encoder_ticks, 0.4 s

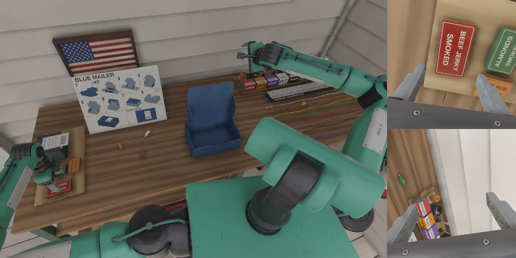R joints 114 41 -100 99 61 -60 -29, 751 -179 367, 83 9 -56, 55 9 83, 100. L joints 92 101 -97 100 89 -84 103, 387 674 83, 1 0 -100, 97 24 1, 75. Torso joints 632. Base. Camera -65 179 893, 63 -10 -77, -13 -99 2
3349,2517,907,3177,2742,1367,1717,100,3091,3197,943,3186,3055,1093,3219,75,632,0,0,2048

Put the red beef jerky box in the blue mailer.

3348,2517,907,3177,2742,1367,1717,100,3046,3185,894,3130,3060,1187,3175,75,632,0,0,2048
